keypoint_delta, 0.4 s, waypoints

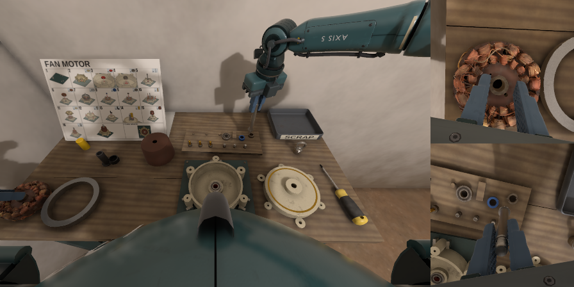R 133 319 441, -5 99 14, 92 -1 40, 14. L -572 432 188, 10 91 41, 98 -2 -21, 28. Base. Head 0 49. Camera 490, 0 75 66, 100 0 0

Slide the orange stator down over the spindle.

R413474362513499505486499494 L500500500 B500500500
